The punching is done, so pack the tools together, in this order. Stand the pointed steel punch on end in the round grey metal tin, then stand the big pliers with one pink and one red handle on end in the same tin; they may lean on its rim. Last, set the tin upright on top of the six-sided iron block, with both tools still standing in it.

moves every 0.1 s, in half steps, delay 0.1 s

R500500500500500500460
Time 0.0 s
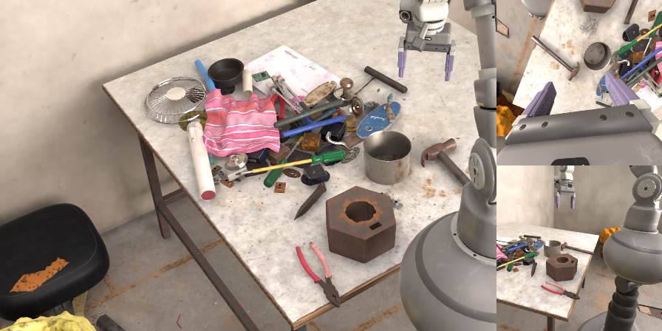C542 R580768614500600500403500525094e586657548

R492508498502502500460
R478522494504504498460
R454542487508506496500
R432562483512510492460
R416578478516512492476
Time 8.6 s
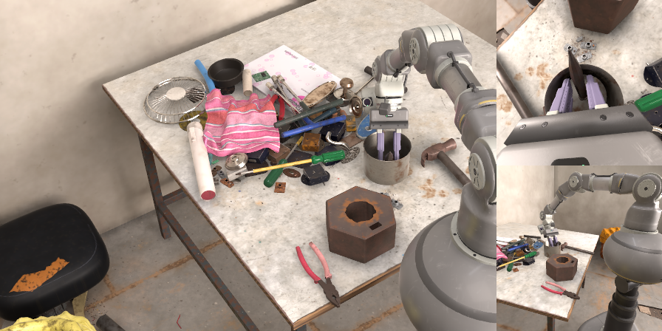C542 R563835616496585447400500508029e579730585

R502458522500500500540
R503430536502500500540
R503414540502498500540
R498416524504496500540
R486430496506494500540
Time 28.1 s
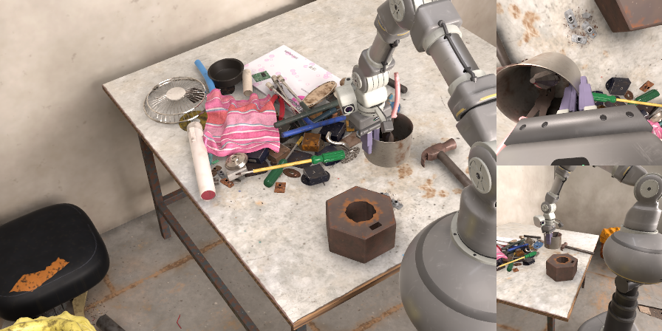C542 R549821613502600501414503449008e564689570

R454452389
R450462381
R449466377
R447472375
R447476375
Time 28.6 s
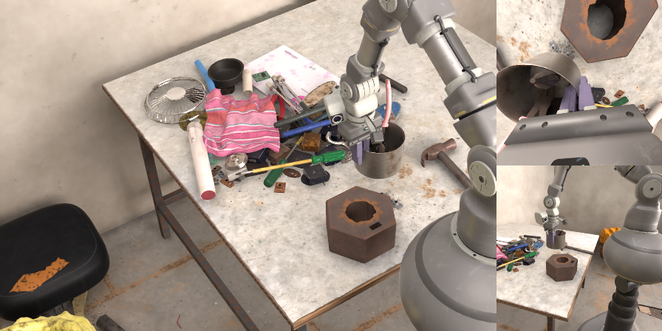C542 R540814592502600502414503449008e556678559

R447482373
R450488381
R456496391
R466506413
R477516440
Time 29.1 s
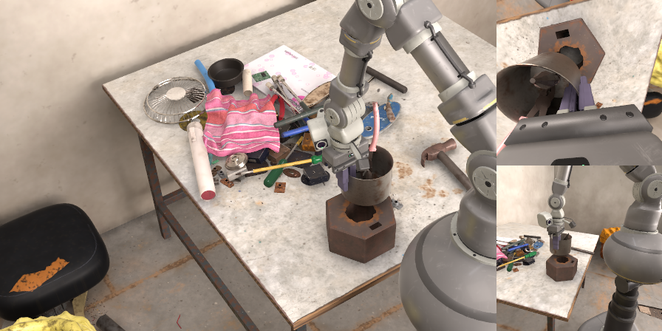C542 R529811565502600501414503449008e543672543

R487516466
R494510486
hold
hold
hold
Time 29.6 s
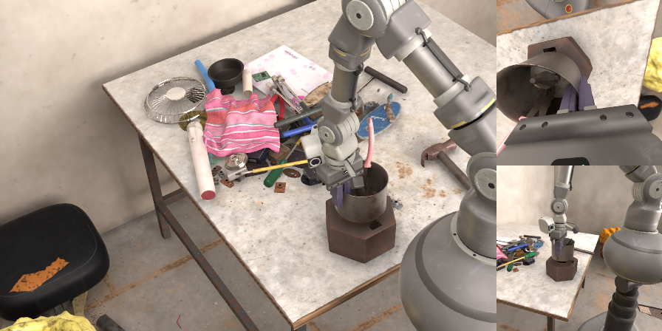C542 R526814559502600501414502449008e540674542

R502510500504500496500
R502522500
R502528500
R502524500
R502512500
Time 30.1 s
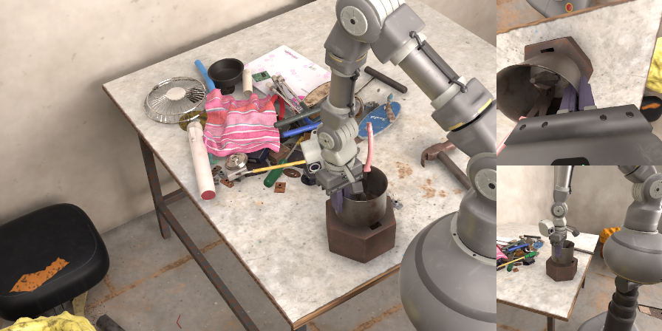C542 R526819559503600502414503449008e537678543

hold
hold
hold
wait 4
R502498500500500500518
hold
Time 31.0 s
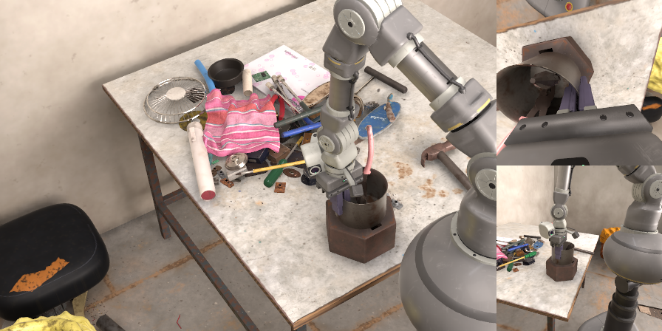C542 R526820559503600502414503449008e537678543

hold
hold
hold
hold
R502488500
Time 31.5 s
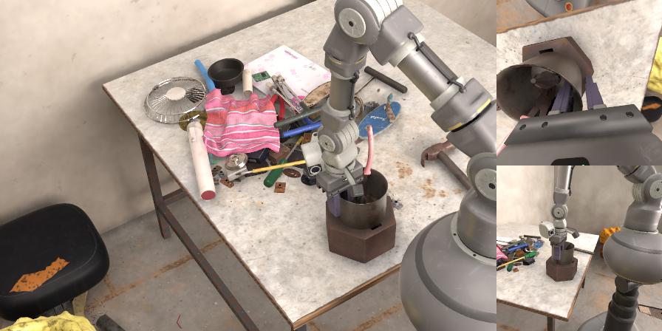C542 R527819559503600502414503449026e537678543

R500468500
R500434498
R500402498
R488380492
R470374481
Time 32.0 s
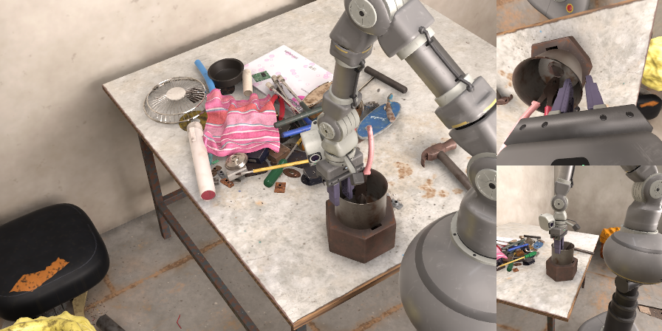C542 R527808559503600502414503449026e541671539

R455388473
R453414471
R462444477
R476470488
hold
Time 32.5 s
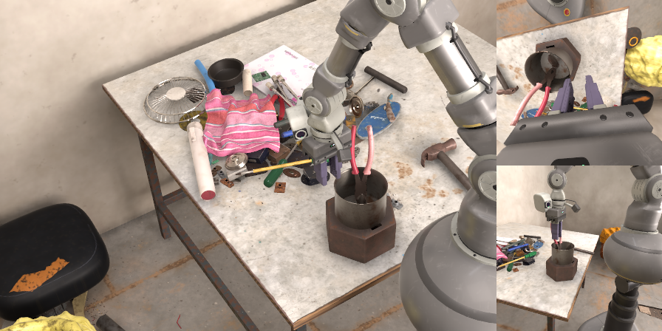C542 R518789554503600502414504449026e549657525

hold
hold
hold
hold
hold
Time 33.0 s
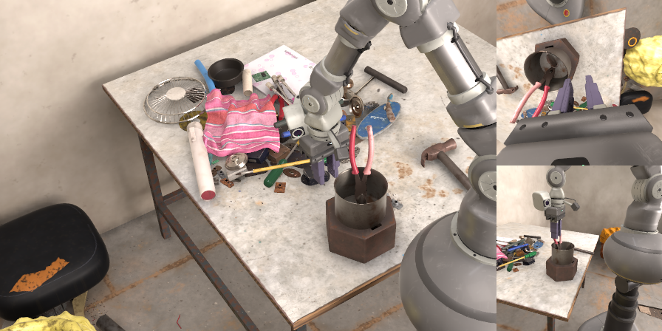C542 R518788554503600502414504449026e549657524

R500500500
hold
hold
R500500500
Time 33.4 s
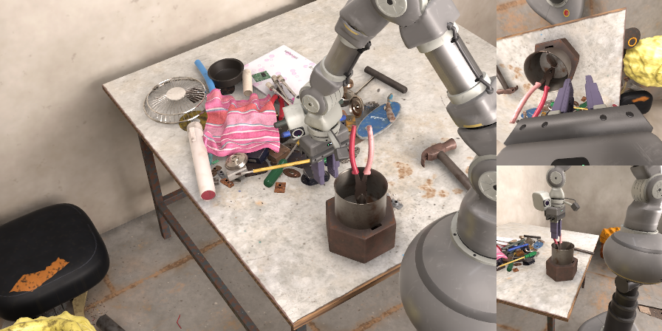C542 R518788554503600502414503449026e549657524

done
